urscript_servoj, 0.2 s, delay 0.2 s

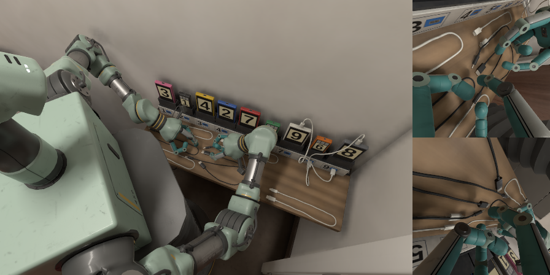R joints 38 -3 -45 72 108 -123 -45, 382 120 847, -46 45 -76, -60 48 64, 31, tips 0 28 103, 19 10 147, -18 10 147. L joints 15 68 -75 131 -8 -33 -110, 321 187 847, 56 -55 -62, 44 -43 79, 10, tips 0 0 147, 16 -10 108, -17 -10 108. Torso joints 449. Base. Camera 206 -245 1705, 17 45 -88, 90 -44 -5
servoj([0.6648, -0.0544, -0.7864, 1.2556, 1.8817, -2.1449, -0.7853]) # right
rq_move(199) # right
set_thumb([0.000, 0.028, 0.103]) # right
set_index([0.019, 0.010, 0.147]) # right
set_middle([-0.018, 0.010, 0.147]) # right
servoj([0.2691, 1.1945, -1.3110, 2.2924, -0.1390, -0.5758, -1.9218]) # left
rq_move(238) # left
set_thumb([0.000, 0.000, 0.147]) # left
set_index([0.016, -0.010, 0.108]) # left
set_middle([-0.017, -0.010, 0.108]) # left
set_torso([0.449])
set_base([0.000, 0.000, 0.0000])

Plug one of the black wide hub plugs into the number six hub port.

servoj([0.6424, -0.0703, -0.7744, 1.2061, 1.8760, -2.1105, -0.7747]) # right
set_thumb([0.000, 0.029, 0.102]) # right
set_index([0.018, 0.010, 0.147]) # right
set_middle([-0.018, 0.010, 0.146]) # right
servoj([0.2704, 1.1936, -1.3118, 2.2925, -0.1372, -0.5774, -1.9229]) # left
set_index([0.016, -0.010, 0.109]) # left
set_middle([-0.016, -0.010, 0.108]) # left
set_base([0.000, 0.000, 0.0001])
